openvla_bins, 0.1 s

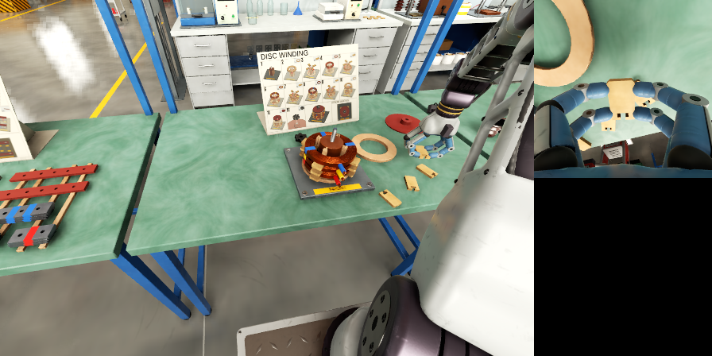R 513 -80 730, 1 70 72, 99 9 -10, 27, tips 19 -23 129, 18 19 129, -18 20 130, -18 -22 130. Base. Camera 1374, 0 -69 -72

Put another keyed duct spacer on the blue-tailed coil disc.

108 121 125 128 135 134 24 128 128 128 128 128 128 128 128 128 128 128 128 128 128 128
